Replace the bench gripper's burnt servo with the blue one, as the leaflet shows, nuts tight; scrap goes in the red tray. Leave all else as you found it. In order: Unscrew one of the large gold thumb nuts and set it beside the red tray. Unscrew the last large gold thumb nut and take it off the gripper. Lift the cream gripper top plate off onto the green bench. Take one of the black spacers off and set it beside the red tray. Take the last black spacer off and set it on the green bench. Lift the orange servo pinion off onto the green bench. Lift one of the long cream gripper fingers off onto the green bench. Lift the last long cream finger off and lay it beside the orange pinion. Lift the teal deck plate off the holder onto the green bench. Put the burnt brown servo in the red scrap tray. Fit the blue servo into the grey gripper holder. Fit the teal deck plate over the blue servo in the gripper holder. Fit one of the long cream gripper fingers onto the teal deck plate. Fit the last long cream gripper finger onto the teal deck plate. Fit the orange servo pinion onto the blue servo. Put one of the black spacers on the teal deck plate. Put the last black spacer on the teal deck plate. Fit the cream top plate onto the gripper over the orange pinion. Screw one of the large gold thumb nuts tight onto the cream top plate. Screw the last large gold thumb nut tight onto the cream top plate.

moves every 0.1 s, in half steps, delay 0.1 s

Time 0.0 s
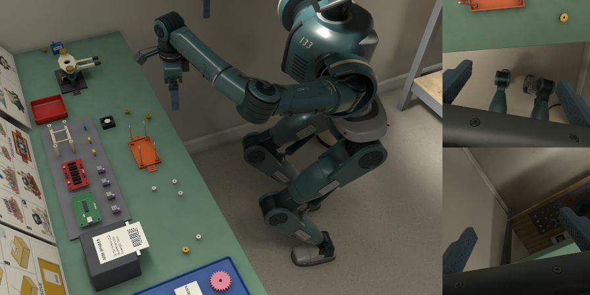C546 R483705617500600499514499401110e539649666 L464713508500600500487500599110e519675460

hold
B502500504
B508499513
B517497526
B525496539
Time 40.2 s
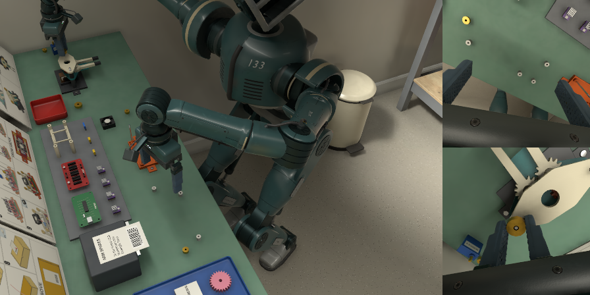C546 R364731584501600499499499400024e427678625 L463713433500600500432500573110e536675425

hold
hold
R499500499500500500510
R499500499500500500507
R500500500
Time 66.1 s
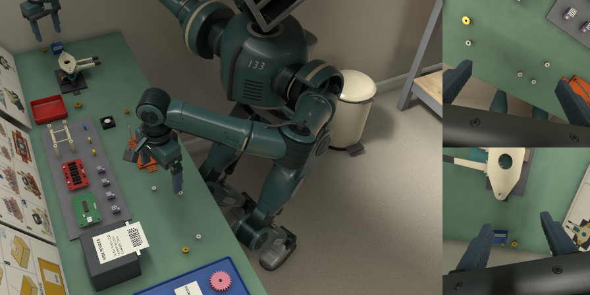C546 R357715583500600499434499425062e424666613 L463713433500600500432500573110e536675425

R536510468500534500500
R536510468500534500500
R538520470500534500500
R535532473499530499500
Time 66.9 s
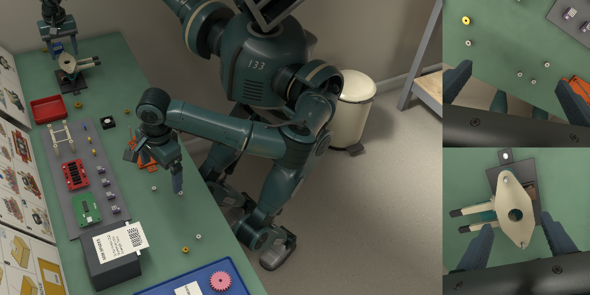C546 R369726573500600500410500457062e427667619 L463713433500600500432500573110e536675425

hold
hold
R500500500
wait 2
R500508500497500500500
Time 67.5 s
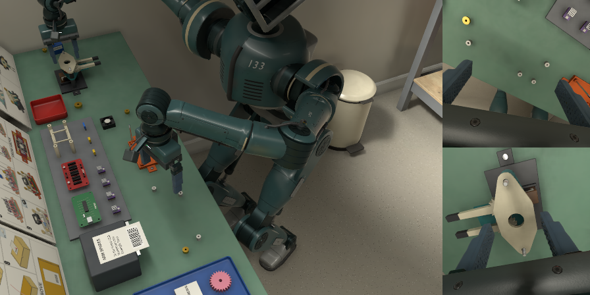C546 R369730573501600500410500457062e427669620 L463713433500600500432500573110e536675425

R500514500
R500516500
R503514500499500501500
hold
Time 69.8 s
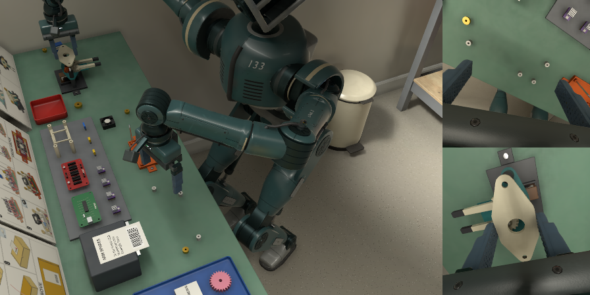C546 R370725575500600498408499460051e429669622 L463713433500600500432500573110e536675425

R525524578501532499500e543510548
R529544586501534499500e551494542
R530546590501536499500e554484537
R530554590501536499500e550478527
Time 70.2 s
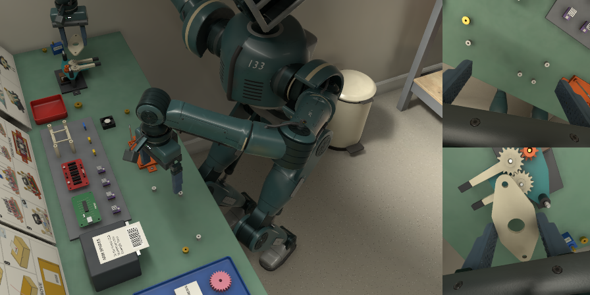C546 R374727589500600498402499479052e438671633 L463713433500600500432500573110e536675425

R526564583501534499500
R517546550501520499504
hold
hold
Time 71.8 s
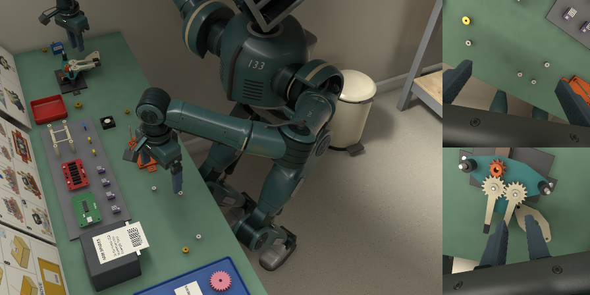C546 R377726580501600499422501563023e436662625 L463713433500600500432500573110e536675425

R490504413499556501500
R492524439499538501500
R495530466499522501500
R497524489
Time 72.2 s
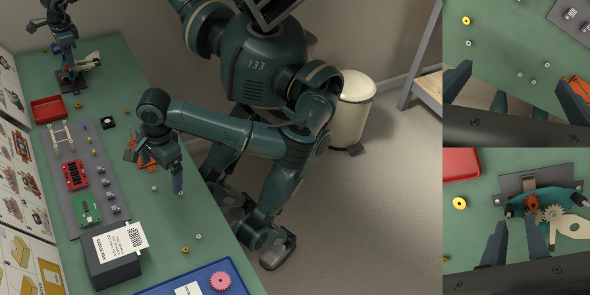C546 R375728562501600499454501589023e430655610 L463713433500600500432500573110e536675425

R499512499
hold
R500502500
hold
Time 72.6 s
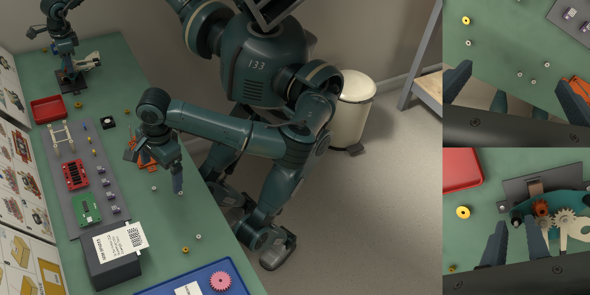C546 R375731561500600499457501590023e428656609 L463713433500600500432500573110e536675425

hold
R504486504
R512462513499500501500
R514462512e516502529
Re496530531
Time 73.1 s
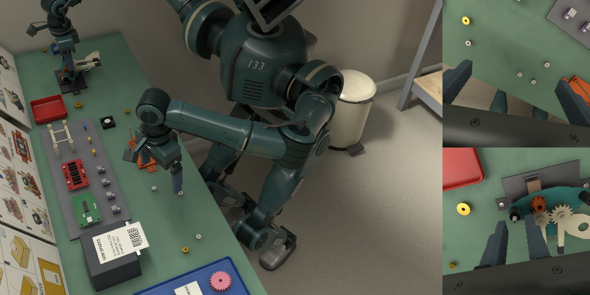C546 R376729561500600499457501590023e431655611 L463713433500600500432500573110e536675425

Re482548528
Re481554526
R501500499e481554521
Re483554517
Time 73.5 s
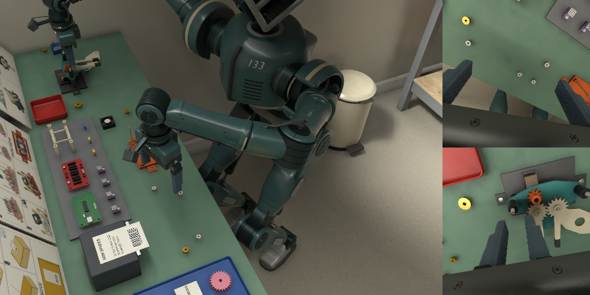C546 R377725563500600498457501590023e428664618 L463713433500600500432500573110e536675425

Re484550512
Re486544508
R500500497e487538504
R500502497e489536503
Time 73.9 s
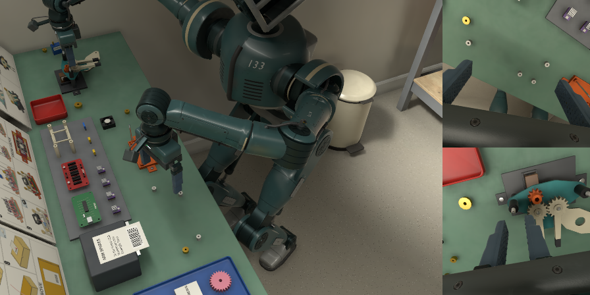C546 R377725563499600498457501590023e425674621 L463713433500600500432500573110e536675425

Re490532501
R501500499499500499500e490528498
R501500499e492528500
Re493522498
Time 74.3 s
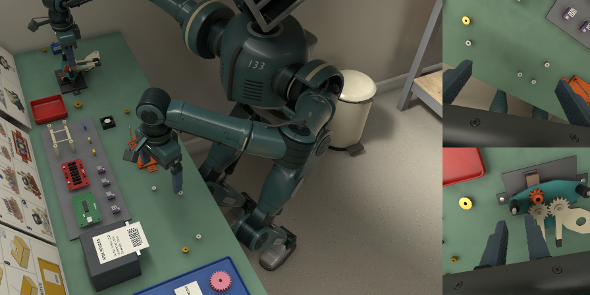C546 R377725563500600498457502590023e423682621 L463713433500600500432500573110e536675425

R507502507500500500540e500528508
R533496535498500504540e520550539
R553494562495500510540
R564496574494498511540
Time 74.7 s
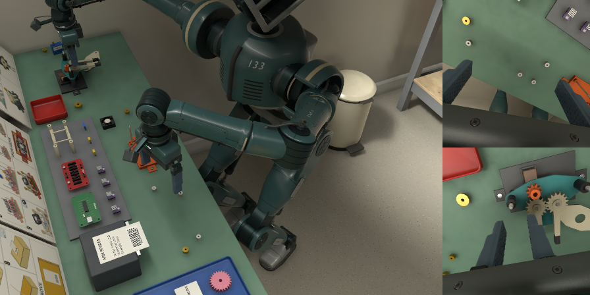C546 R380725566498600498458501591033e424689625 L463713433500600500432500573110e536675425

R565500571495498510540e554592551
R555502561497500508540e555560544
R549502555497500506540e557534540
R551500557497498506540e565524543
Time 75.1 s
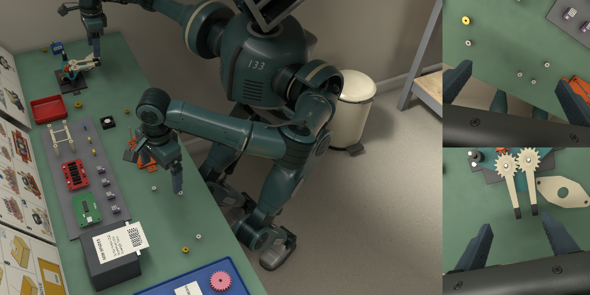C546 R393725582489599494457501591069e436708637 L463713433500600500432500573110e536675425

R558500567497498508532e584524548
R564502574497500508500e598528545
R566500575495500510500e611530538
R564500577495500510500e617532530
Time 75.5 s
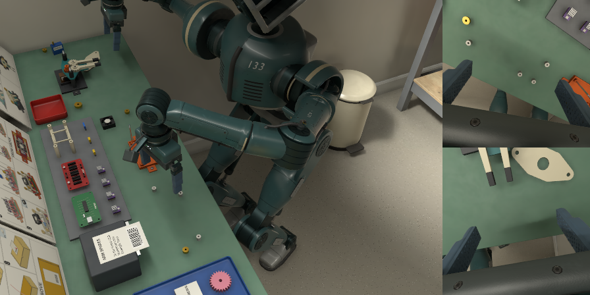C546 R404725594484598491457501590101e454714647 L463713433500600500432500573110e536675425

R566500578495500510500e616534517
R564500577495500510500e617536507
R566500575495500510500e615534496
R559500568495500510500e601528487
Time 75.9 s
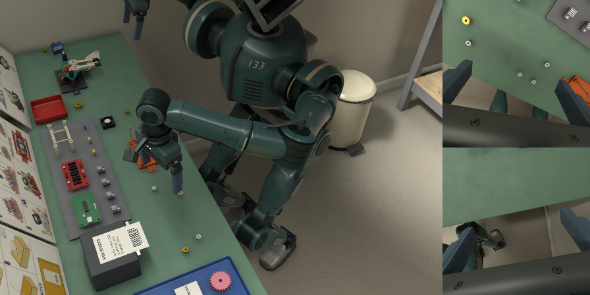C546 R418725611475596488458500591110e480722651 L463713433500600500432500573110e536675425

R544502552496500507500e571520485
R527502535e546510490
R511500514
R503500503500500500500
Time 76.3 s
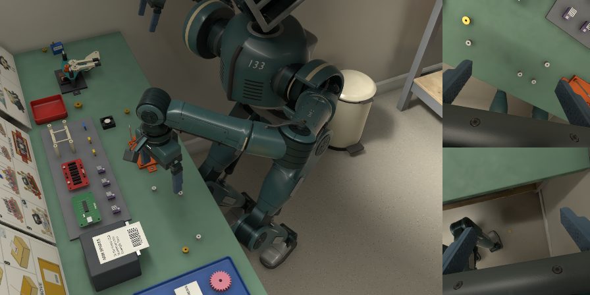C546 R430725625469594485458500591110e497726649 L463713433500600500432500573110e536675425

hold
hold
B498501501
B490504507
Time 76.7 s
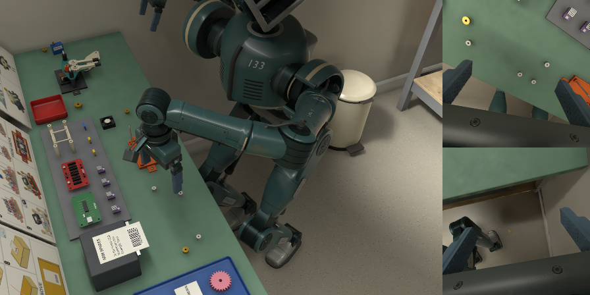C546 R431725625469594485458500591110e498727649 L463713433500600500432500573110e536675425

B477508515
B464512523
B454515529
B446517533
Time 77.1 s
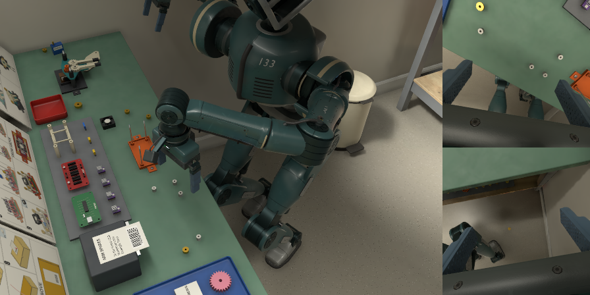C546 R436725625470594484454500589110e502726651 L476713434500600500429500570110e549675429

B443518536
B443519536
B447517534
B454515529
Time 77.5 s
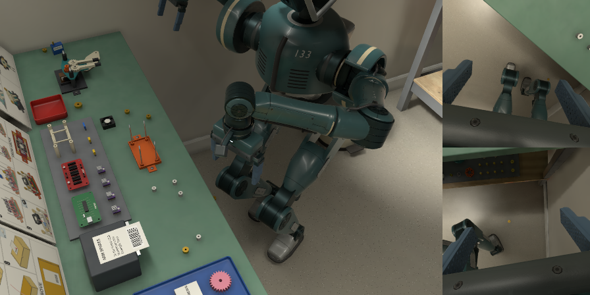C546 R451725626472594481445500583110e514726659 L511713440500600500422500562110e584675443

B465512522
B478508515
B491503507
hold
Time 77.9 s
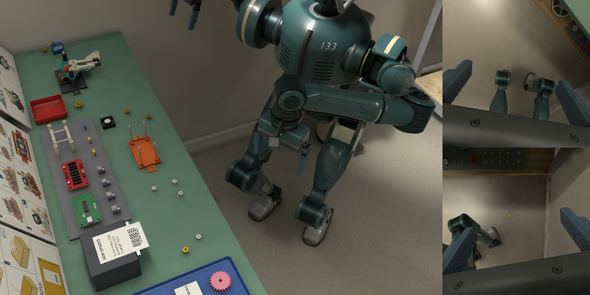C546 R461725627473594479439500579110e521726664 L535713446500600500418500557110e607675454

hold
hold
hold
hold
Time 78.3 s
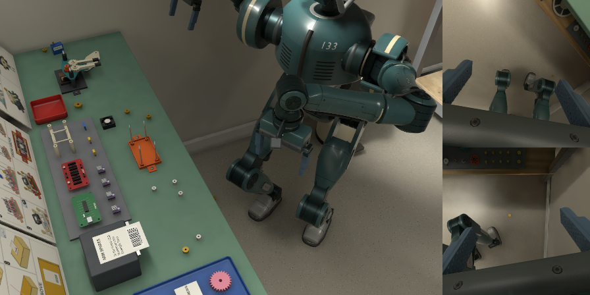C546 R461725627473594479439500579110e521726664 L535713446500600500417500556110e607675454

R502526496501508499460
R503556492504516496460
R503580486504522493460
R505598482504528493463
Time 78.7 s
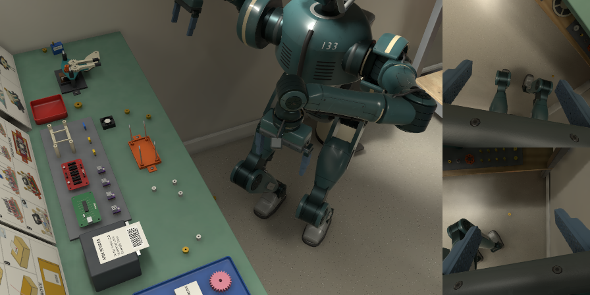C546 R461733625474595483445500584092e524729663 L535713446500600500417500556110e607675455

R508604482506530492500
R508604482506530492500
R508604482503530492500
R510602482503530492500
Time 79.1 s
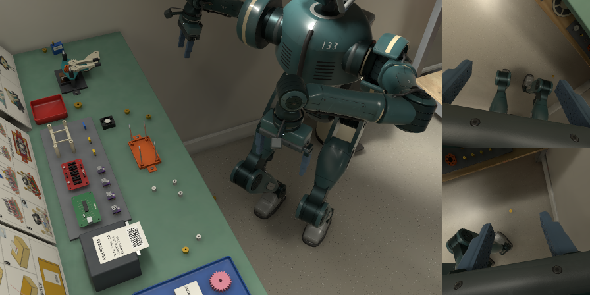C546 R462754622477597491463500593061e532735660 L535713446500600500417500556110e608675455

R515600483503530492500
R517602483502532490480
R522602485502532490500
R526602487500534492500
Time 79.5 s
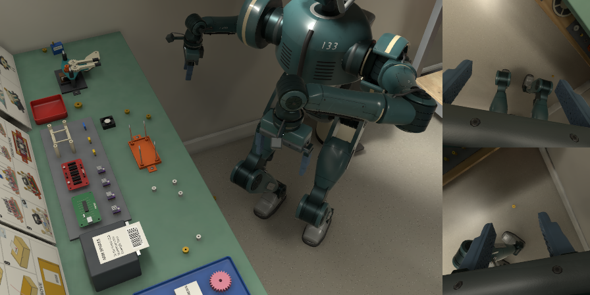C546 R465779617484599498489500599053e537742655 L535713446500600500417500556110e608675455

R530600488500536492500
R531596490500534492500e537540454
R533596488499534493500
R533596488499536493500
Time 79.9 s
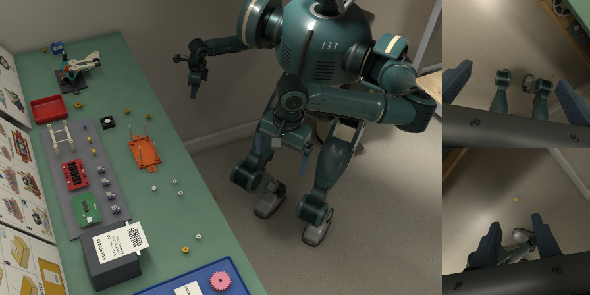C546 R471799614490599501513500599040e544750646 L535713446500600500417500556110e608675455

R533598488499536493500
R533598488497534494500
R533598488497530494500
R530598488497526494500e511518468
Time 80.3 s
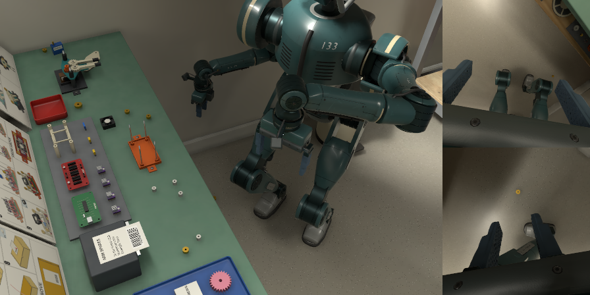C546 R479823611497600501542500591040e551757635 L535713446500600500417500556110e608675455

R529602487499522496500e499512482
R524600488499516499500e489508491
R523600489499510499500e483510494
R523602489499506499500e481520482
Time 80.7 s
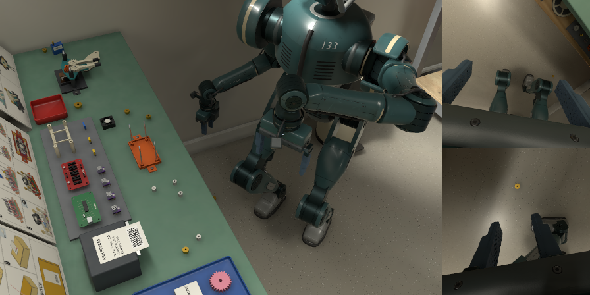C546 R485846608500600500554500584040e551760630 L535713446500600500417500557110e608675455

R520602489
R517598489
R519598491
R519594491501500501500
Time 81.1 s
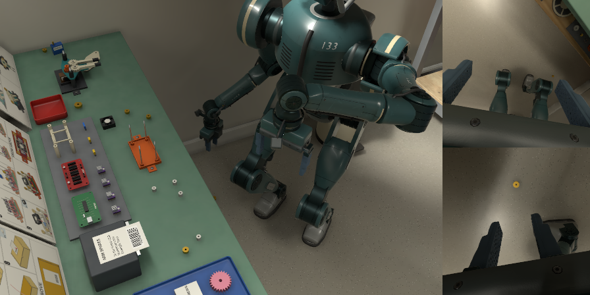C546 R489869605501600500556500583040e546766625 L535713446500600500417500556110e608675455

R513574493
R507552496
R504526499
hold
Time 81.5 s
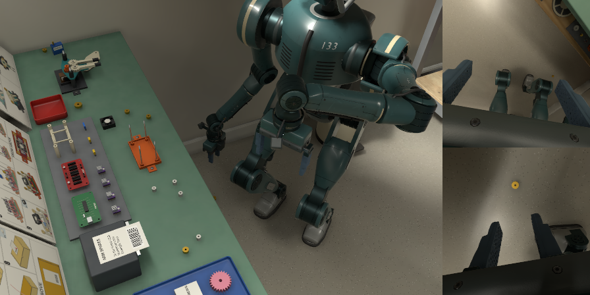C546 R492883604500600500556500583040e539771617 L535713446500600500417500556110e608675455

R503500500
hold
R501502501 L500502500
R500510500e500510500 L500510500e500510500
R499526499e500526500 L500526500e500526500
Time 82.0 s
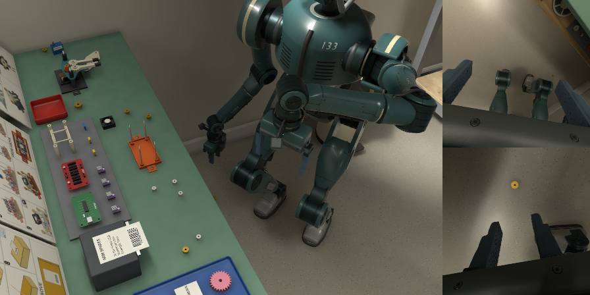C546 R492884604500600500556500583040e538771617 L535713446500600500417500557110e608675455

R500540500e500540500 L500542500e500540500
R500544500e500544500 L500546500e500544500
R500540500e503542500 L500538500e500542500
R500528500e504530502 L500526500e500530500
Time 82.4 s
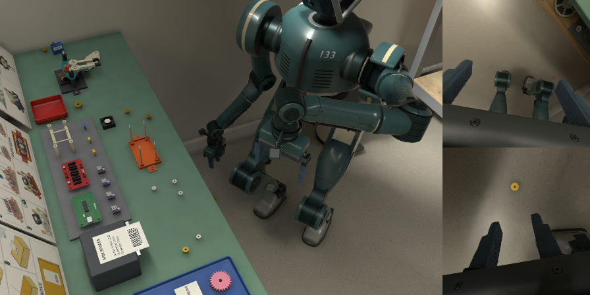C546 R492892603500600500556500583040e538779617 L535721446500600500417500556110e608683454

hold
hold
hold
hold
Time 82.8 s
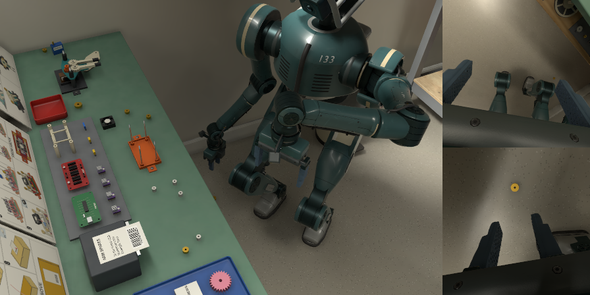C546 R492895603500600500556500583040e539782617 L535724446500600500417500556110e608686455

hold
hold
Re485494525
Re469488546
Re462486547
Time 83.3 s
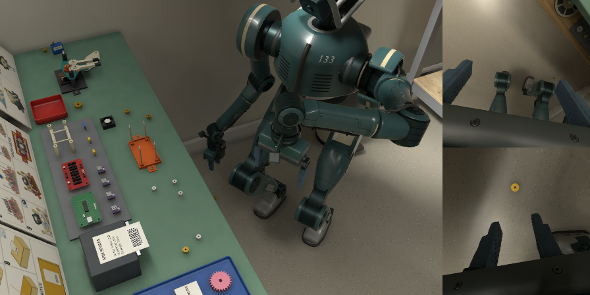C546 R492895603500600501556500583040e537782619 L535725446500600500417500556110e608687455

Re459486541
Re458484537
R500500503e454484533
Re451484530
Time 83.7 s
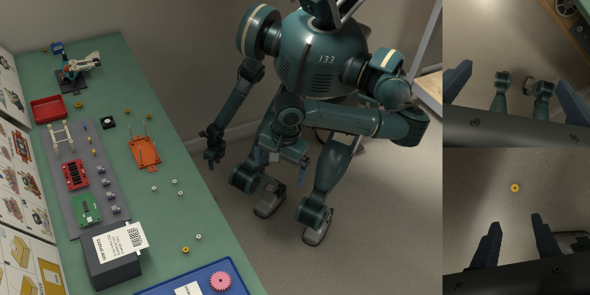C546 R492895603500600501556500583040e528779628 L535724446500600500417500556110e607687455

R501500501e448484524
Re449484518
Re449486513
R499500501e449486510
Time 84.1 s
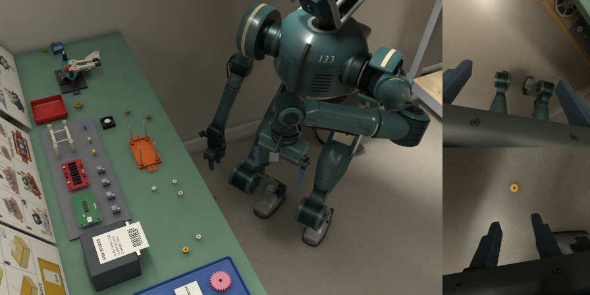C546 R492895603500600501556500583040e517775633 L535724446500600500417500556110e607686455

Re448486506
Re448486500
Re449486496
R500500503e460490496
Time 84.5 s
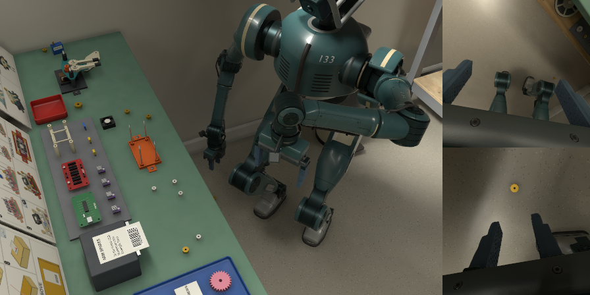C546 R492896603500600500556500583040e506773634 L535724446500600500417500556110e607687455

Re479494498
hold
hold
L500502500
R500506500 L500506500
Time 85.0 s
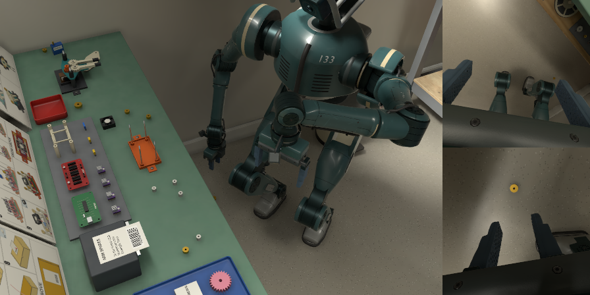C546 R492895604500600500556500583040e501771634 L535724446500600500417500556110e607687455

R500516500e501516501 L500516500e500516500
R501528499e501528504 L500528500e500530500
R500536500e500538503 L500538500e500538500
R499544501e500542497 L500544500e501542499
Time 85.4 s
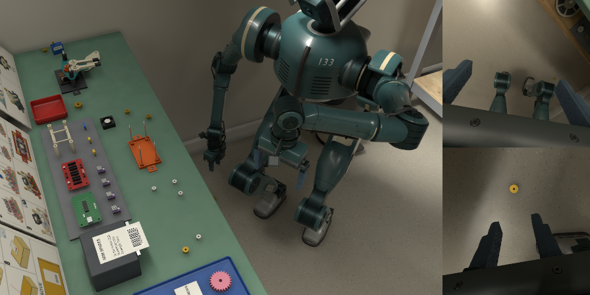C546 R492899603500600500556500583040e501775634 L535728446500600500417500556110e608690455

R500552500e502548490 L500550500e501546499
R500550500e502546493 L500550500e501546499
R500542500e500542500 L500544500e501542499
R500540500e500540503 L500540500e500542500
